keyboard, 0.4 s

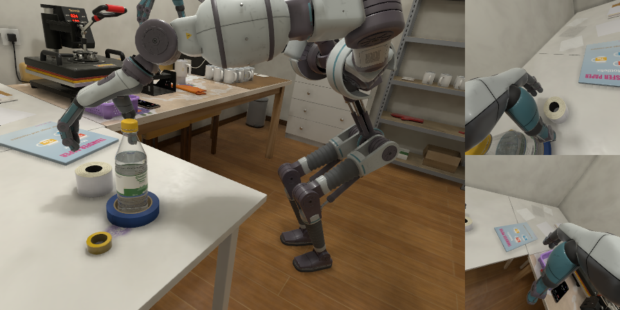R -231 31 1088, 0 100 0, -98 0 -20, 119, tips 21 -14 152, 30 130 154, 6 130 155. L -267 269 622, -5 99 10, 92 1 39, 100, tips 21 3 153, 30 -118 155, 6 -118 154. Camera 410, 4 41 91, 99 -10 0

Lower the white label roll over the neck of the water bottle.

R> a1 L> a30 f40 w9 k4 e1 l3 x1
